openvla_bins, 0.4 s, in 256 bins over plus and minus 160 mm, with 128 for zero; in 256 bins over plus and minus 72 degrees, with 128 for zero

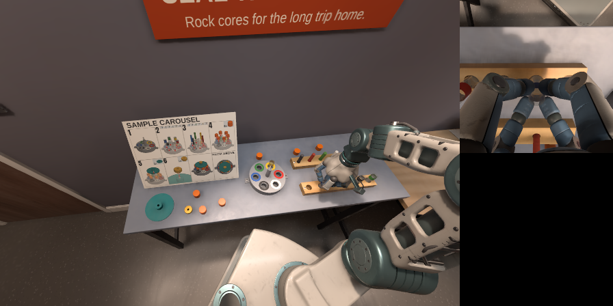R 393 116 699, 1 57 82, -79 -50 36, 16, tips 0 -16 157, 17 0 157, 0 19 157, -18 0 157. Base. Head 31 55. Camera 714, 0 -57 -82

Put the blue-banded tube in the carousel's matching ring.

115 108 91 128 128 128 2 128 128 128 128 128 128 128 128 128 128 128 128 128 128 128 128 128
